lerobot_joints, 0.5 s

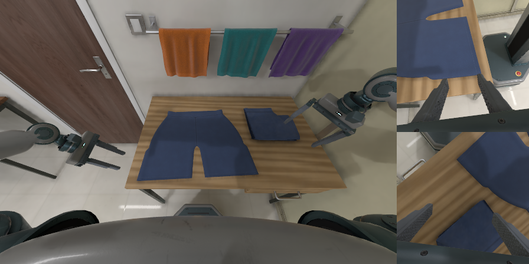R joints 33 82 -29 124 -89 86 -94, 450 -435 1026, 11 19 -98, 73 65 21, 128. L joints 59 89 -88 122 111 -51 -74, 372 366 910, 0 -57 -82, -100 0 0, 62. Torso joints 768. Base. Head 0 54. Camera 126 0 1483, 58 0 -82, 0 -100 0
{"right_j1.pos": 32.9, "right_j2.pos": 82.2, "right_j3.pos": -28.5, "right_j4.pos": 124.0, "right_j5.pos": -88.6, "right_j6.pos": 85.6, "right_j7.pos": -94.4, "right_grip.pos": 100, "left_j1.pos": 59.5, "left_j2.pos": 89.1, "left_j3.pos": -87.6, "left_j4.pos": 121.7, "left_j5.pos": 110.9, "left_j6.pos": -50.6, "left_j7.pos": -73.8, "left_grip.pos": 48, "t1.pos": 768.0, "forward.pos": 0.0, "left.pos": 0.0, "turn_left.pos": 0.0, "pan.pos": 0.1, "tilt.pos": 54.5}

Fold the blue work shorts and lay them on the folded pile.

{"right_j1.pos": 40.8, "right_j2.pos": 66.6, "right_j3.pos": -41.8, "right_j4.pos": 116.7, "right_j5.pos": -100.6, "right_j6.pos": 81.9, "right_j7.pos": -60.6, "right_grip.pos": 100, "left_j1.pos": 59.5, "left_j2.pos": 89.2, "left_j3.pos": -87.6, "left_j4.pos": 121.7, "left_j5.pos": 110.9, "left_j6.pos": -50.5, "left_j7.pos": -73.9, "left_grip.pos": 48, "t1.pos": 768.1, "forward.pos": 0.0, "left.pos": 0.0, "turn_left.pos": 0.0, "pan.pos": 0.1, "tilt.pos": 54.4}
